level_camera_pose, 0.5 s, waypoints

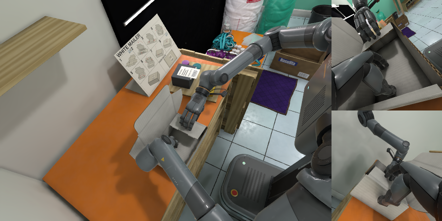R 22 703 411, -31 87 -38, -46 -49 -74, 60, tips 17 9 123, 27 85 124, 6 85 125, -16 85 121. L -87 762 296, -1 100 1, -41 0 -91, 64, tips 17 -8 123, 27 -87 125, 6 -88 124, -16 -90 121. Camera 1641, -12 81 57, 99 14 0
R505676353469587462454451426060t500500500i500500500m500500500r500500500 L478691324499600501459500409064t500500500i500500500m500500500r500500500

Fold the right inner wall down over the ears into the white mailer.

R505681353478594475449468421045t501510500i499493500m500495500r500492500 L478693323500600501459500409068t500503500i500498500m500499500
